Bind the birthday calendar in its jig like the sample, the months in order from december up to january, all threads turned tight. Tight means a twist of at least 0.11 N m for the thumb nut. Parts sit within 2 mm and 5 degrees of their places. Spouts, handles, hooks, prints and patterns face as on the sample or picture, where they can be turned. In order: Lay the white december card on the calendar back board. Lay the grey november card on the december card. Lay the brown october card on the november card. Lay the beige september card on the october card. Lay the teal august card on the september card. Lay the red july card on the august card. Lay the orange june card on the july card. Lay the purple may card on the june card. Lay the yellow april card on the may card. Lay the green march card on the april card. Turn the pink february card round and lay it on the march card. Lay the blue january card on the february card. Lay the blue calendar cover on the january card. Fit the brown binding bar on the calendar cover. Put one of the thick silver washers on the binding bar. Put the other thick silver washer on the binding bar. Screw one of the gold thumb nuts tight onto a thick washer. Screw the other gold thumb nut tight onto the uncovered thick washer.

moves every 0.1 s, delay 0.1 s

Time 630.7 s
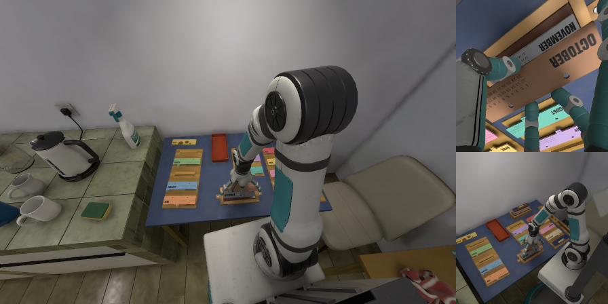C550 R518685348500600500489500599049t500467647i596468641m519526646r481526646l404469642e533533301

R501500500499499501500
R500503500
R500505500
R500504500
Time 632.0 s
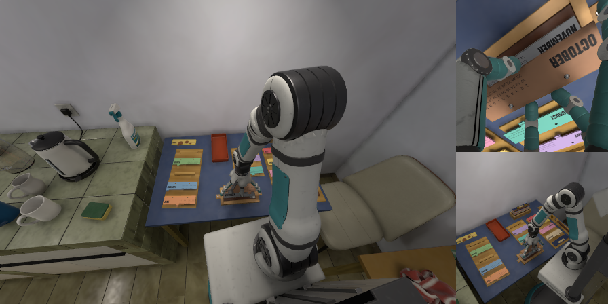C550 R518690348499600499488501599049t500466647i596468641m519526646r481525646l404469642e531536309

R501525500
R501519499
R501512499
R501505499
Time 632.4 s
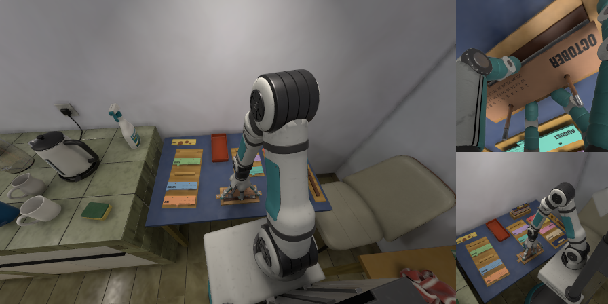C550 R518700348499600499488501599049t500466647i596468641m519526646r481525646l404469642e528541317

hold
hold
Rt500504499m500497500r500497500
Rt500501500m500499500r500499500
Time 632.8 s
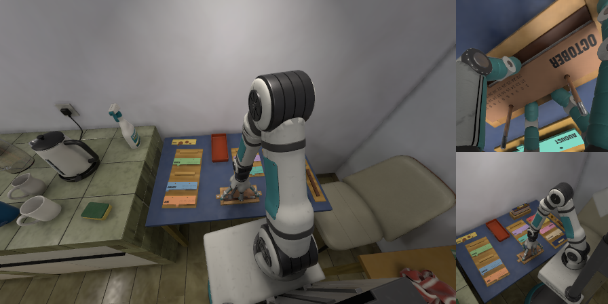C550 R518701348499600499488501599049t500467646i596468641m519526646r481526646l404469642e528542317

Rt500499500m500500499r500500499
Rm500500499r500500499
Rt500499500m501501500r499501500
Rt500498500
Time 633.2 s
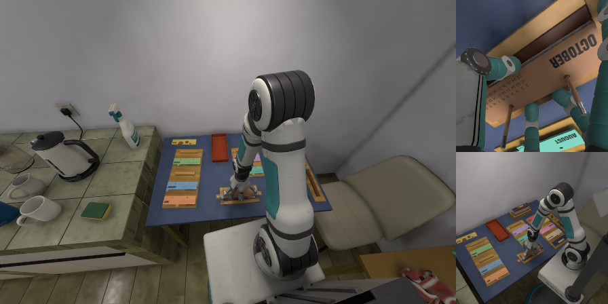C550 R518701348499600499488501599051t500466646i596468641m519527646r480527646l404469642e528542317

Rt500496500m502503500r497503500
Rt500493500i506498497m504504500r496505500l494498496
Rt500493500i510497493l489496492
Rt500494500i512496491l488496491
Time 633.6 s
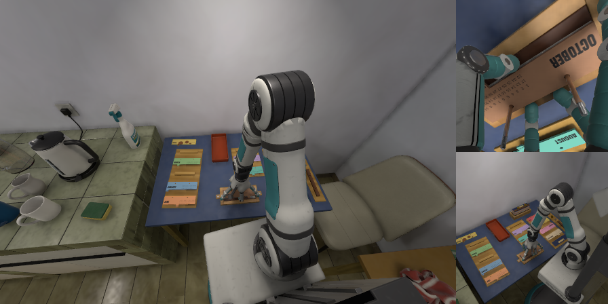C550 R518701348499600499488501599058t500463646i597468641m521530646r478529646l403469641e528542317

Rt500499500i510497492l490497492
Rt500501500i507498494l493498494
Rt500502500i504499496
Ri503499498l497499498
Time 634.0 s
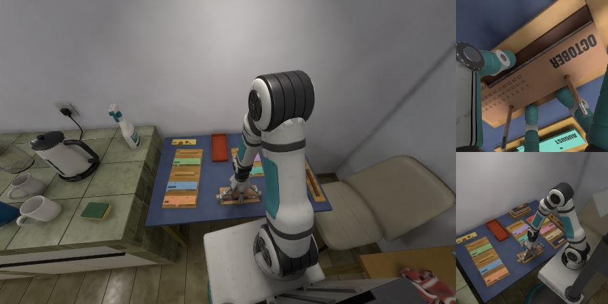C550 R518701348499600499488501599065t500458646i610464631m523532646r476532647l390464632e528542317

hold
hold
R501497500
R501490500
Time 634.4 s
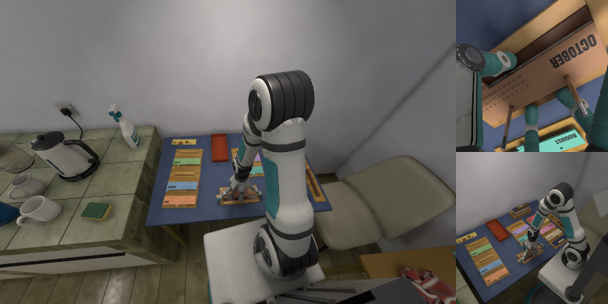C550 R518701348499600499488501599064t500460646i613463629m523532646r476532647l387463629e528542317

R501481499
R501471498
R501465499
R504468500
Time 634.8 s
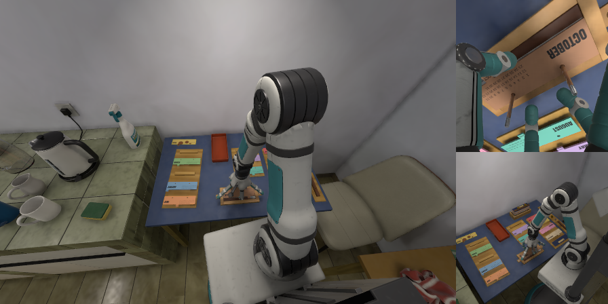C550 R518693348499600500488500599064t500460646i613463629m523532646r476532647l387463629e530537310

R510476501
R523485503
R537493506
R547498508
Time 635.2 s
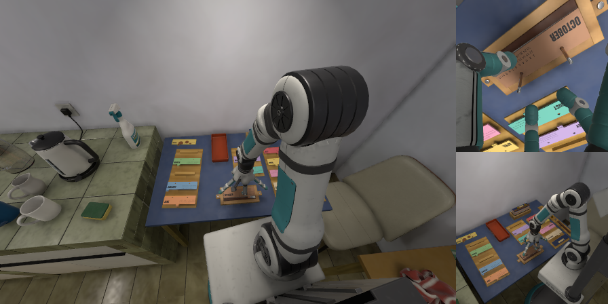C550 R523682349499600500488500599064t500460646i613463629m523532646r476532647l387463629e536532299

R552499509
R553499509501500499500
R553500509
R553500509
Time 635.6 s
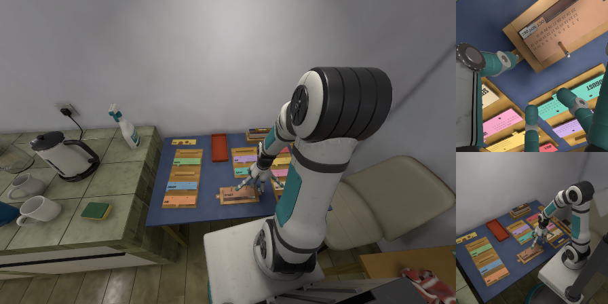C550 R546682354499600500488500599064t500460646i613463629m523532646r476532647l387463629e545533301

R554500509
R553501509
R553503509
R551508509
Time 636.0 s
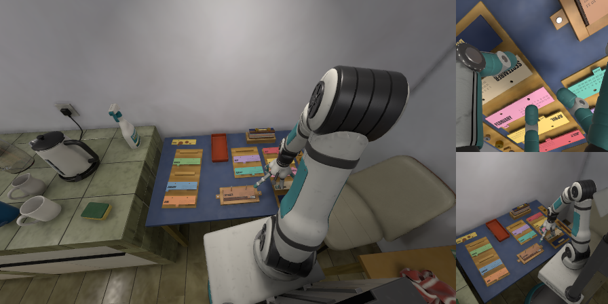C550 R569682358499600500488500599064t500460646i613463629m523532646r476532647l387463629e554535305

R546514508
R535520506
R522523504
R511520501
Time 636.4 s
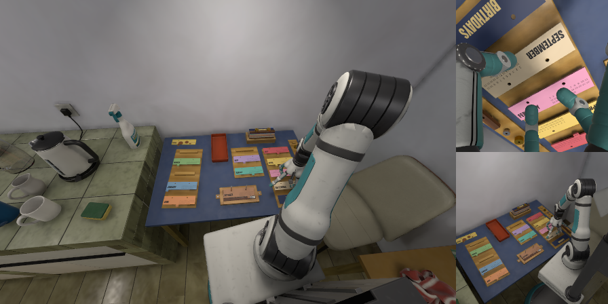C550 R587689361499600500488500599064t500460646i613463629m523532646r476532647l387463629e563542314

R503513500
R500505499
hold
R500499499
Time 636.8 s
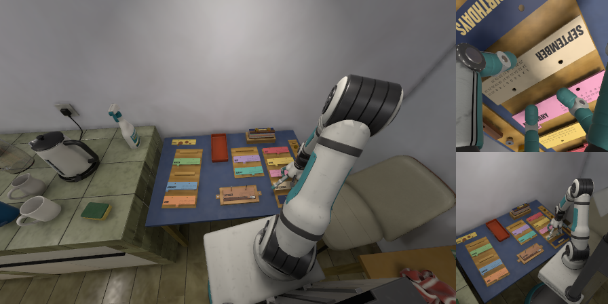C550 R588694362499600500488500599064t500460646i613463629m523532646r476532647l387463629e565544316

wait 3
R499500499
hold
R499500499
hold
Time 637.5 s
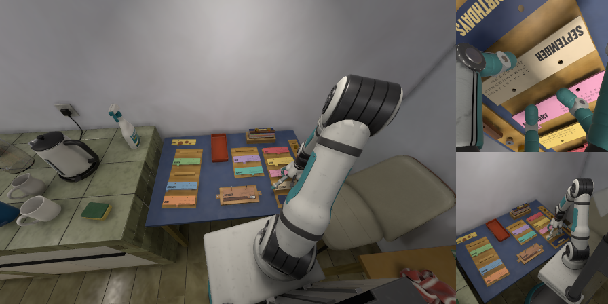C550 R588694362500600500488500599064t500460646i613463629m523532646r476532647l387463629e565544316

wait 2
R500506499500501500500t500499500r501500500
R500512498t500503499i498501501m498498499r503497499l501500501
R500516498t500500501i500501500m500500501r501500500l500500499
R500515499500500499500t500501500i501500500m499500500r501499500
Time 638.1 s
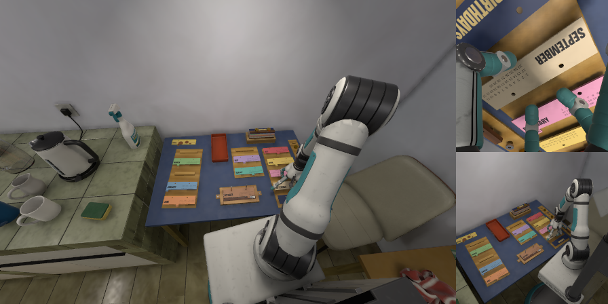C550 R588697362500600500489500599063t500460646i612463630m523532646r477532646l388463630e566545318

R500511499t500504499i497501503m498497499r502497499l502501501
R500506500t500501500i500499500m500501500r499501500l498499498
Rt500499501m501501501l498499498
R500500499i504499496
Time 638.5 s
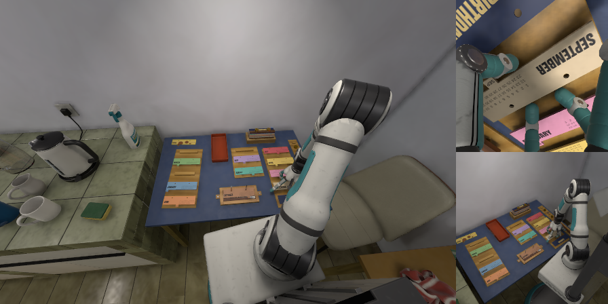C550 R588702361500600500489500599058t500463646i610464632m522530646r478530646l392465634e568548322

Ri502500498l496499496
hold
Rt500502500m499498500r501499501
Rt500505500m497495500r502497501
Rt500505500m497495500r503496500
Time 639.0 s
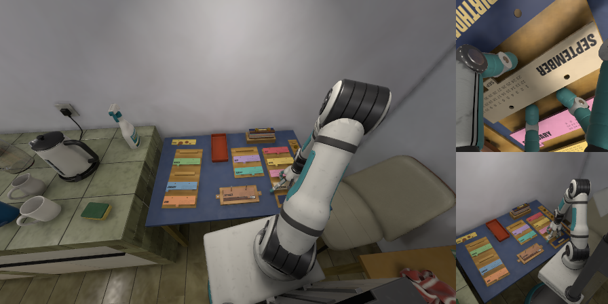C550 R588703361500600500489500599062t500461647i610464632m523532647r477532647l391465633e568548322

Rt500505500m496495500r503495500
Rt500505500m496495500r503495500
Rt500503500m498498500r503495500
Rt500502499m499498499r501498499
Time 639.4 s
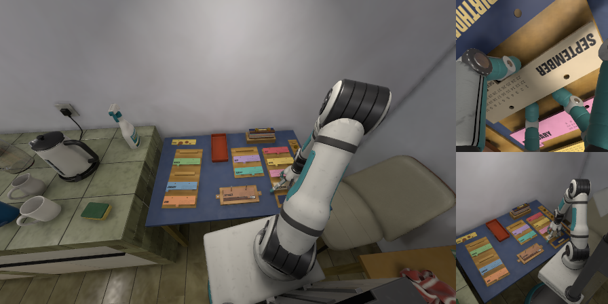C550 R588703361500600500489500599050t500467647i610464632m519527648r480527648l391465633e568548322

Rt500506498i501500499m497495498r503496498l498499498
Rt500507497i498501502l501500501
Ri496501503m497495498l503501502
Ri496501503r502496498l503501503
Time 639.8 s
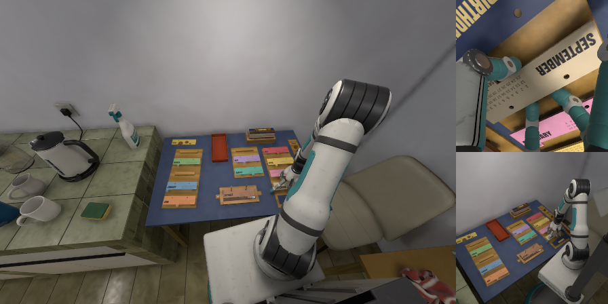C550 R588703361500600500489500599049t500467647i607465634m519526647r481527647l393465634e568548322

Rl503501502
Ri495501504l505502504
R500498499
R500493499
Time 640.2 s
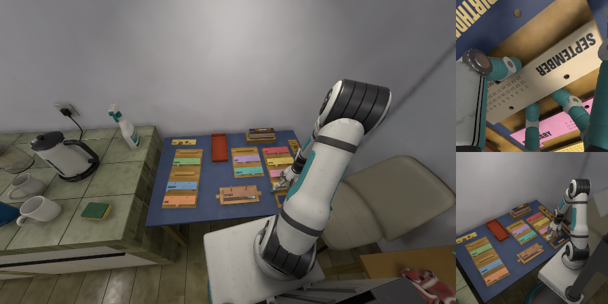C550 R588703361500600500489500599049t500467647i604466637m519526647r481527646l397467638e568548322

R500486499i501500500m498494498
R499474499
R495464498
R484462496
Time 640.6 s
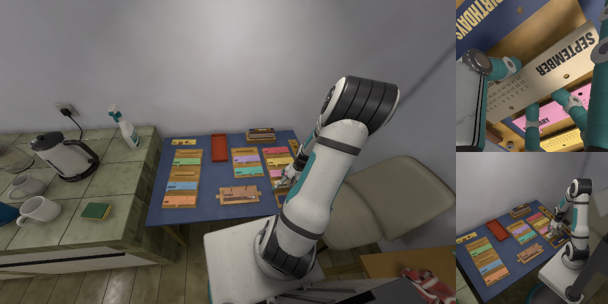C550 R588694361501600500489500599049t500467647i602467639m519526647r481527646l399467639e565545317

R472466495500501500500
R460478493
R452489491r501495499
R449496490
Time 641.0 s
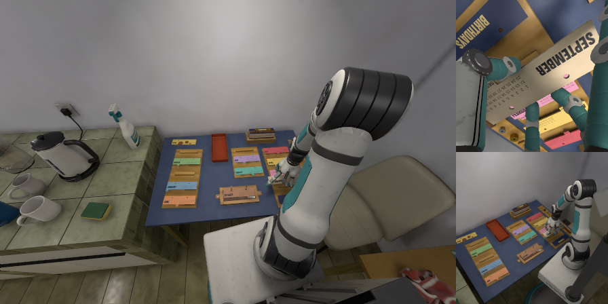C550 R571682359501600500490500600049t500467647i602467638m519526647r481526646l399467639e553535305

R448499490
R448501490
R448501490500501501500
R448500491
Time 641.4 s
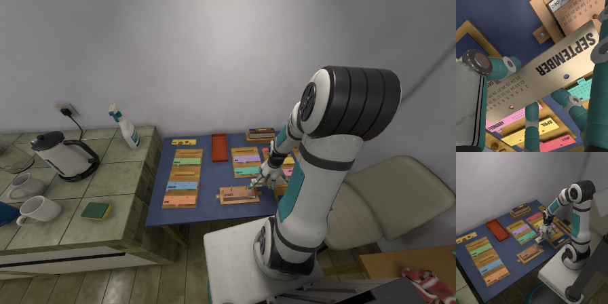C550 R549682354501600500491500600049t500467647i602467638m519526647r481526647l399467639e544533301

R448500491
R449500491
R452501492
R460503493
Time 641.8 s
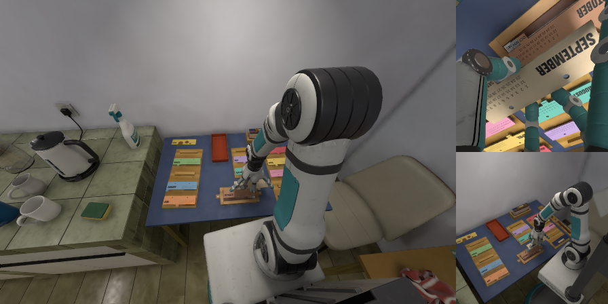C550 R529682351502600500491500600049t500467647i602467638m519526647r481526647l399467639e538532299

R469506494
R482508497
R493508499
R499505500
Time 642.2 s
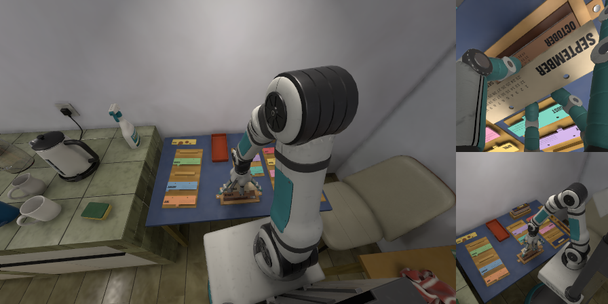C550 R518685348501600500491500600049t500467647i602467638m519526647r481526647l399467639e532533302

hold
hold
hold
hold
hold
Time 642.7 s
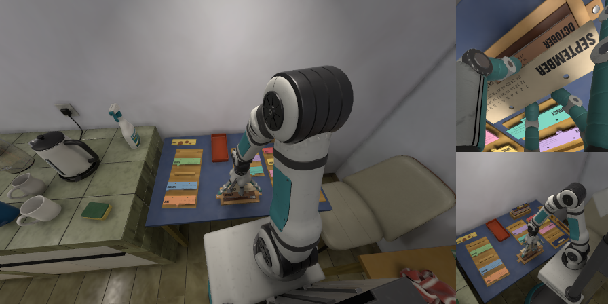C550 R518686348501600500491500600049t500467647i602467638m519526647r481526647l399467639e532534302

R502499500
hold
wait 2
R501501499500500501500
R501503498
